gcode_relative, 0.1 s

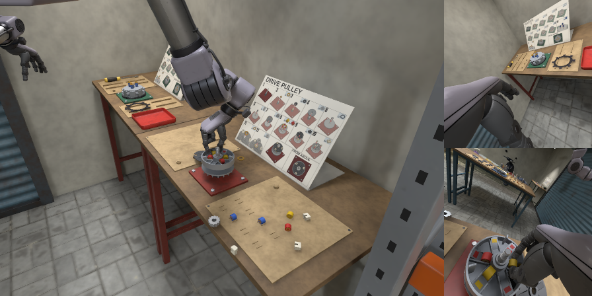R 311 -342 88, -9 -1 -100, -31 95 2, 5, tips 16 32 124, 22 59 126, 5 45 62, -12 43 55, -28 40 51. L 593 425 260, 0 0 -100, -100 0 0, 96, tips 15 12 123, 26 -105 124, 5 -106 125, -16 -106 122, -40 -102 103. Base. Camera -541 -424 594, 86 5 -50, 6 -100 0

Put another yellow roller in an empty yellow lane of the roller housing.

T1 G91 G1 X0.0 Y0.0 Z0.0 A0.0 B0.0 C0.0 S8.9
T1 M100 (thumb) 0.1 -1.3 0.0
T1 M100 (index) 0.0 1.5 0.0
